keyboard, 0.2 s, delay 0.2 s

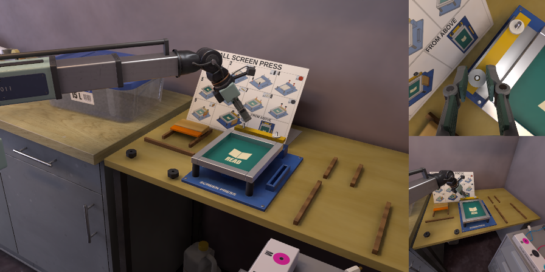R 154 524 1205, 57 82 9, 17 0 -99, 26. Base. Camera 644, 2 45 89, 100 -4 0

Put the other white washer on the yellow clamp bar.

> f9 x25
